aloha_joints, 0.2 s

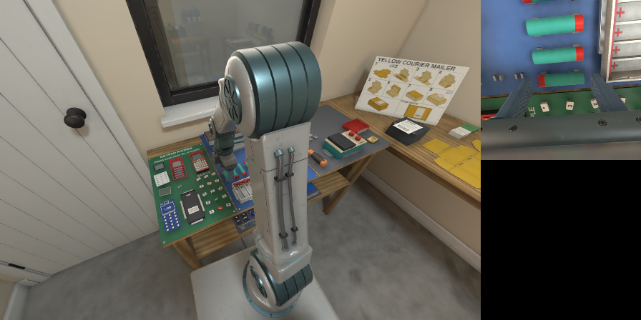R joints -7 13 -7 124 2 43 85, 448 4 34, 0 0 -100, -100 -7 0, 76. Torso joints 357. Base. Camera -2 121 586, 64 -25 -72, -37 -93 0
[-0.128, 0.225, -0.128, 2.162, 0.036, 0.757, 1.476, 0.70, 0.357, 0.000, 0.000, 0.000]

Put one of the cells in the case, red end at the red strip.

[-0.127, 0.236, -0.127, 2.170, 0.038, 0.737, 1.474, 0.70, 0.357, 0.000, 0.000, 0.000]
